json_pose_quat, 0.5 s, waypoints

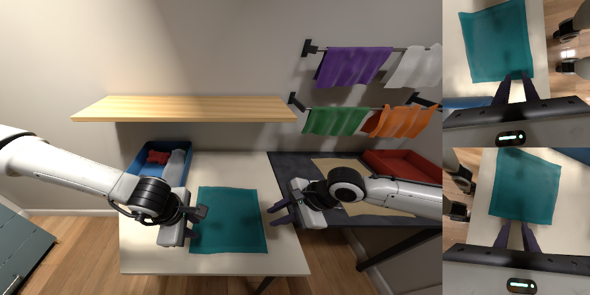R 411 -179 78, 18 37 -91, 98 1 20, 31. L 372 86 84, 20 -19 -96, -98 1 -20, 31. Base. Head 0 38. Camera 156 0 578, 79 0 -61, 0 -100 0
{"right": {"position": [0.411, -0.179, 0.078], "rotation": [0.063, -0.676, -0.707, -0.200], "gripper": 0.031}, "left": {"position": [0.372, 0.086, 0.084], "rotation": [0.005, -0.691, 0.709, -0.137], "gripper": 0.031}, "base": [0.000, 0.000, 0.000], "head": [-0.002, 0.659]}

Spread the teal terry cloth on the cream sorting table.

{"right": {"position": [0.533, -0.152, 0.065], "rotation": [0.079, -0.711, -0.694, -0.079]}, "left": {"position": [0.539, 0.095, 0.067], "rotation": [-0.079, -0.696, 0.709, -0.081]}}
